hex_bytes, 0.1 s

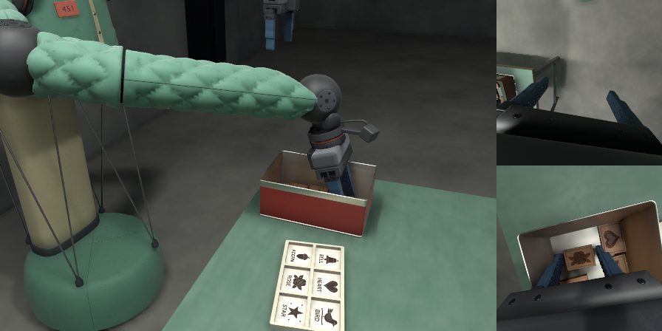R 189 441 713, 31 94 -13, -39 0 -92, 61. L 81 217 1134, 0 100 0, 44 0 90, 110. Camera 465, 0 46 89, 100 1 0

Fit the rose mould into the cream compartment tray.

7FF7FC7FC8008008007FB800800800800800800000
